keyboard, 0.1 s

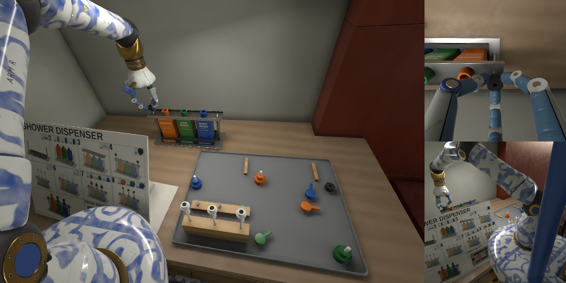R -270 375 633, -1 100 2, -76 -2 65, 20, tips 0 -18 146, 16 9 146, -16 9 146. Base. Camera 538, -6 68 73, 100 9 0

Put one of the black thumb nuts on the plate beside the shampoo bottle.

> f2 s1 x15
